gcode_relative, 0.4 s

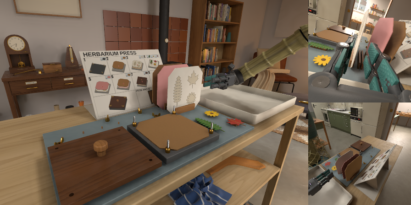R 877 -432 946, 26 97 0, 97 -26 0, 30. Base. Camera 555 380 1140, 60 -72 -34, -77 -64 1

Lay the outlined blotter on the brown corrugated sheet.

G91 G1 X9.4 Y36.8 Z0.2 A0.0 B0.0 C0.0 S20.0
